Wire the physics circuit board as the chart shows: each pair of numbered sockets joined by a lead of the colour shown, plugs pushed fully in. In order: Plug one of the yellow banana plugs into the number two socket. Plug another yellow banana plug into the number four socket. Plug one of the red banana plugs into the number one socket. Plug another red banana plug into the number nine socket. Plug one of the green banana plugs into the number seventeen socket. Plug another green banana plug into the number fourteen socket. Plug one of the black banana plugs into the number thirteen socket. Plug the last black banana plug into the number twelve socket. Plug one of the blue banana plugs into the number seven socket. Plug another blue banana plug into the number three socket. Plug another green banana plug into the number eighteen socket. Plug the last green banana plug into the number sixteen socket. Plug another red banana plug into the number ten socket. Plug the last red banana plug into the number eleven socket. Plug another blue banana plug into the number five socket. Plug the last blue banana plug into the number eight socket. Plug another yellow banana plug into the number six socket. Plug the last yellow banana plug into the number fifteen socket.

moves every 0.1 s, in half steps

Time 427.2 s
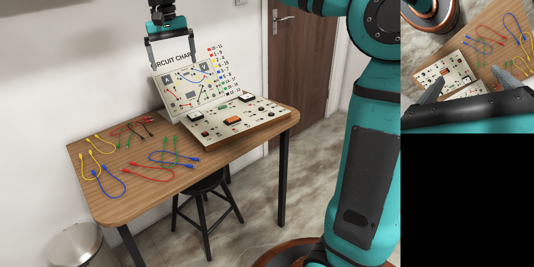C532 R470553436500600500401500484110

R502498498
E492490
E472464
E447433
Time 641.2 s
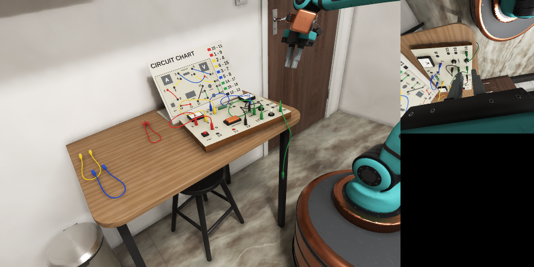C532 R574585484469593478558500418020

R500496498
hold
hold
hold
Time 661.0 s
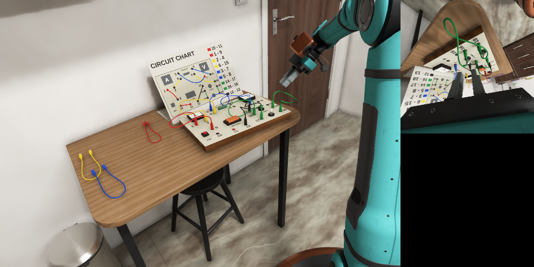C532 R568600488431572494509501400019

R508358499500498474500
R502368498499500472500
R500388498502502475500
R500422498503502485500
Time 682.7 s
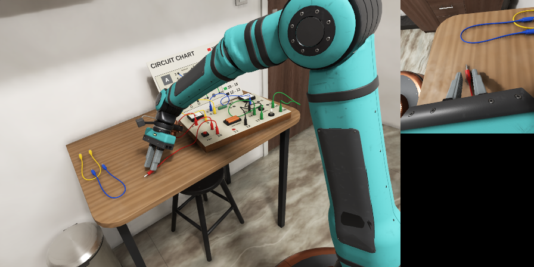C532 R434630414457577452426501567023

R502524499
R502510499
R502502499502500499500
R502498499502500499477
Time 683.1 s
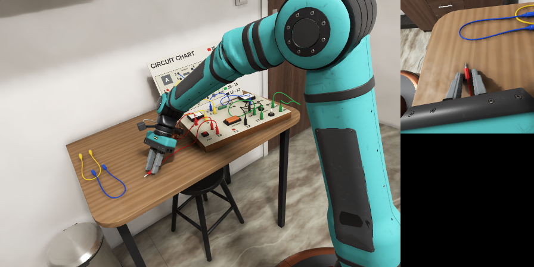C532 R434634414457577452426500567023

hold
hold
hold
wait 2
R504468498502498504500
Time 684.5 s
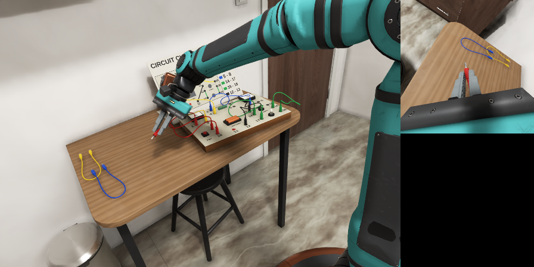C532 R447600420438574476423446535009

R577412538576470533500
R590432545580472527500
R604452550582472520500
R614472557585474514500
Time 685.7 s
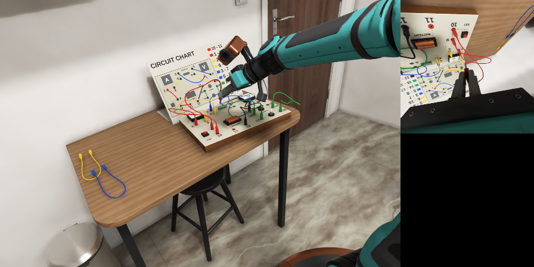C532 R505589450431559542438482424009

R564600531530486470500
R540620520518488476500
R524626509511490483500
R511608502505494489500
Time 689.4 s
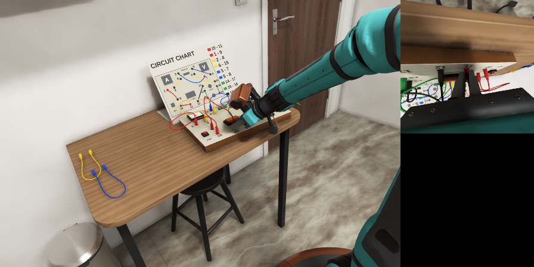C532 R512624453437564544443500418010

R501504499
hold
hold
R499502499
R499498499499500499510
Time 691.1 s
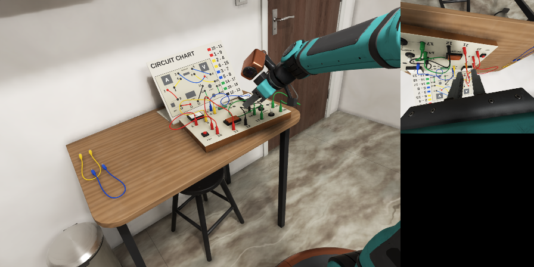C532 R524595444441570540443500418020

R530380481478500467500
R523408486484502476500
R512444492
R505472494
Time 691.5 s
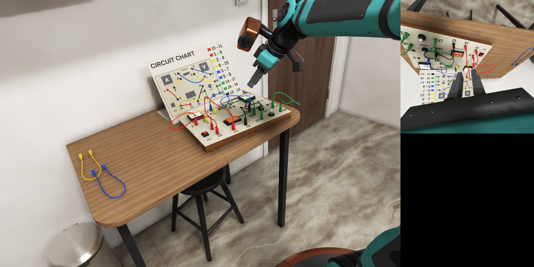C532 R529578442454582533443500418020

hold
hold
hold
R469498494504492495510
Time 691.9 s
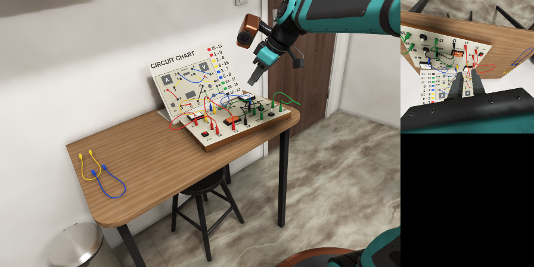C532 R529577442454583532442500418020

R435498490507484490500
R393498486514474485500
R363498481519464482500
R346498479525454476500
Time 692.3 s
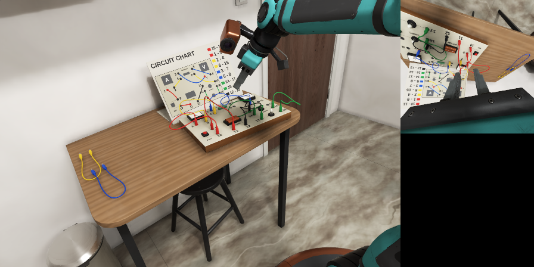C532 R517577440456584532451508413030

R338498477527446473500
R333498477531440471500
R333498477532436469500
R332498476536432467500
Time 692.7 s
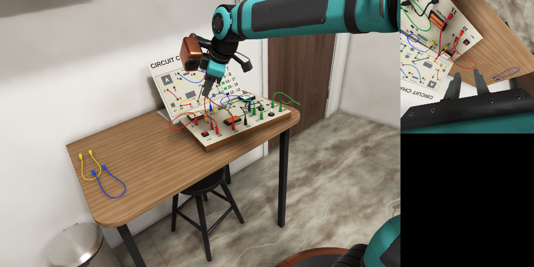C532 R487577437461586533487531406030

R333498476538430466500
R334498476538428463500
R335498476539426462500
R339498477539424462500
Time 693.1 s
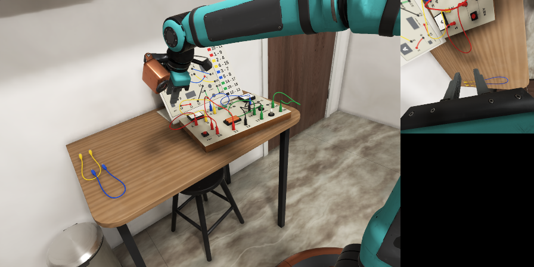C532 R459577433466586537533548419030

R340498477540424462500
R341498477539424462500
R341498479541426461500
R341500479541426462500
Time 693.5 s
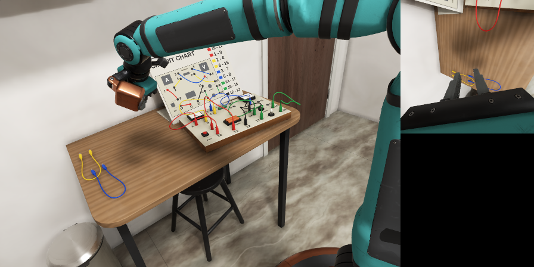C532 R432577430468585542574550455030

R341504477539426462500
R349524478538428464500
R358548481536432465500
R375582483535434467500
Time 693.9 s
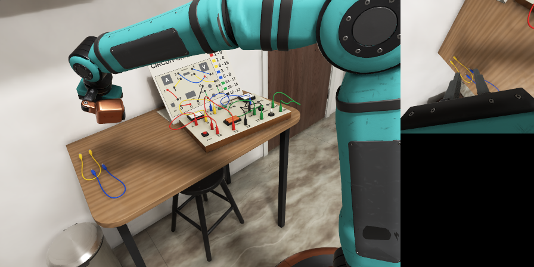C532 R406581427467582548593536501030

R393606484534438467500
R407626486532440470500
R414636486531446472500
R421638487527452476500
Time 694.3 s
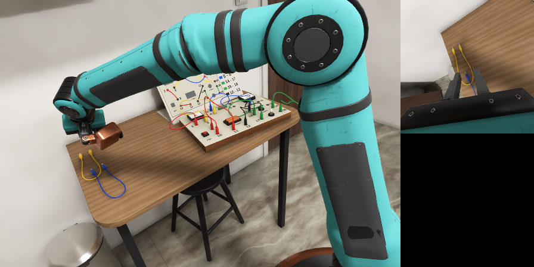C532 R388601425465579551591515539030

R430632487521460479500
R450612491514472485500
R474586494509482492500
R491552495
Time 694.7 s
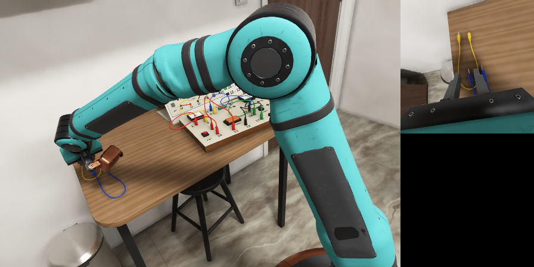C532 R378622423463577552582501557030

hold
hold
hold
hold
hold
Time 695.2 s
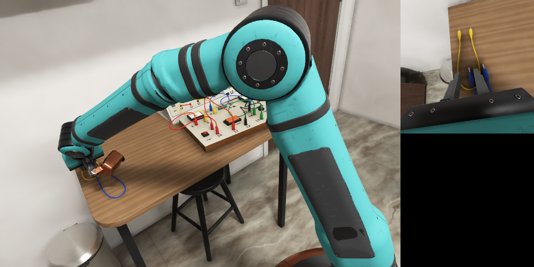C532 R378625423463577552581500558030

hold
R503496500
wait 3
R506516498500498500493
R509534498500494500500
R510546500
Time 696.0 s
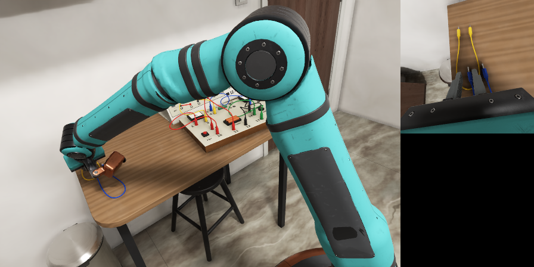C532 R378626423462577552581500559023

R507540499
R504526499
hold
hold
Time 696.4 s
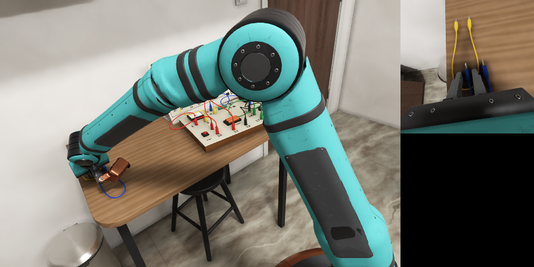C532 R379633423461577551580500560023

R502498499500500500477
hold
hold
hold
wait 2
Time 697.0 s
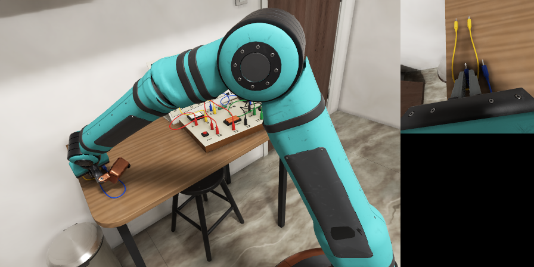C532 R379633423461577551580500560010

R502466499
R502430496501500502500
R505386494502502509500
R507358489504502515500
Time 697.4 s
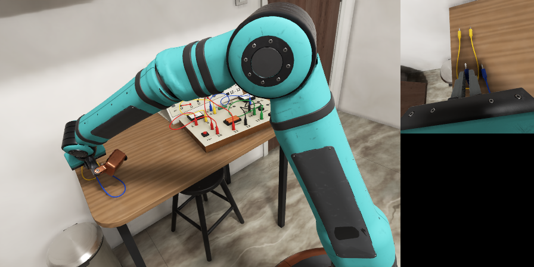C532 R379622423460575552580502560010

R509340488505504519500
R509330486505504519500
R509328486504504519500
R511326484503504520500
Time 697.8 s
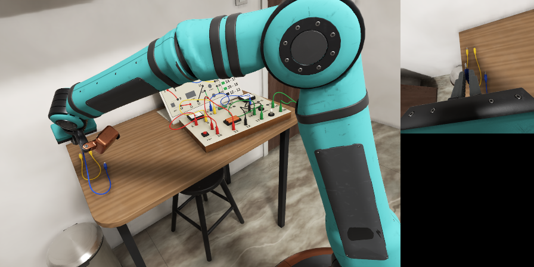C532 R380597421454570554581508558010

R513326483504504522500
R518328480504504522500
R530334469502504520500
R543342457500502517500
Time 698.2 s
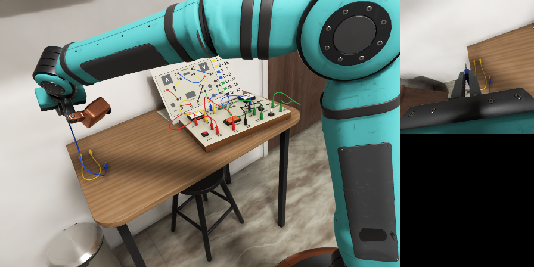C532 R384566417447563557581518556010

R568360440497500514500
R587380426496498512500
R607408412494498509500
R619432403492498505500
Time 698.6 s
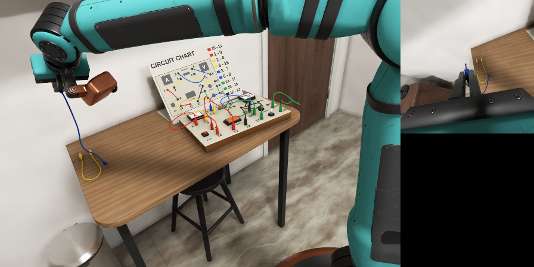C532 R396548406442560555579524556010

R631456408491498501500
R643468419490500499500
R655478439490504499500
R663484461487508498500
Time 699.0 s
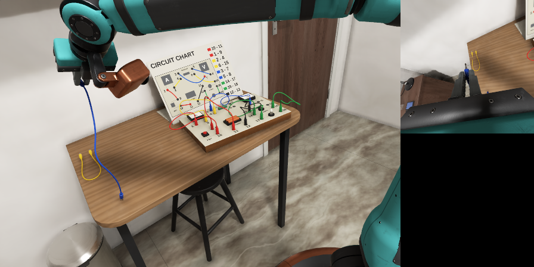C532 R419542392442562552579528555010

R668492489487514498500
R669498514487518498500
R668502534487524498500
R666506547486528497500
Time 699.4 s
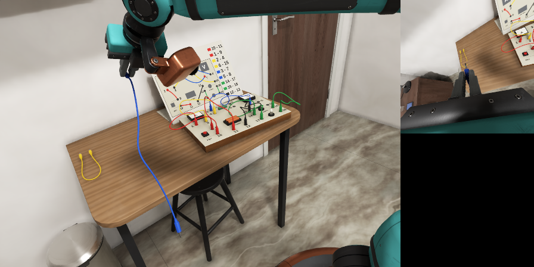C532 R450541394447567553584532544010

R666506554488532496500
R666508558488536496500
R666508559486538498500
R666508559486540498500
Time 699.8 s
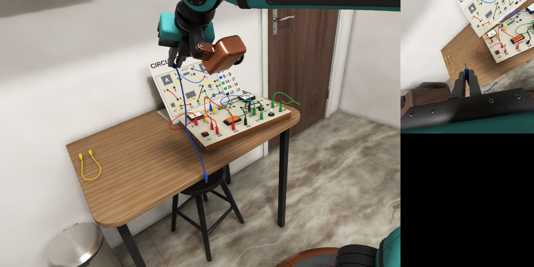C532 R478543404458572556591534524010

R664508561485542498500
R664508560484546498500
R661510564483548497500
R659514565483548498500
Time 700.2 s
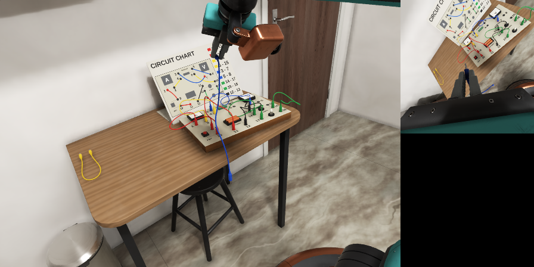C532 R505544414473577557594535498010

R653518571481548498500
R650522573481550499500
R645524577479550499500
R643528580478548499500
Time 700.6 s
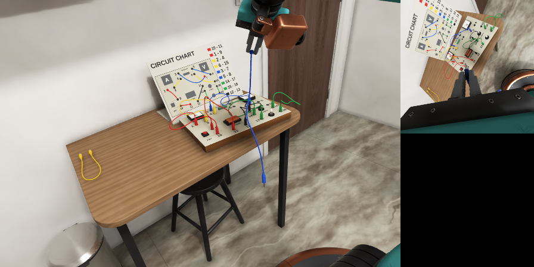C532 R530548426488584553589533469010

R643530586475546501500
R643534588475546502500
R643536590473544504500
R641536591473544505500
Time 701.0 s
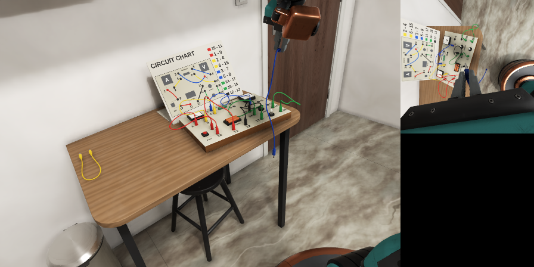C532 R553554440497591542577529443010

R641536592475540507500
R640536590474538509500
R641536589476534510500
R640536589476532512500
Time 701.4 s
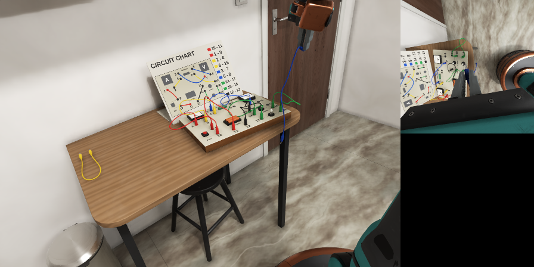C532 R573559453499596530563523426010

R638538592478530513500
R632538597480528513500
R619538606481522513500
R600540619484516514500
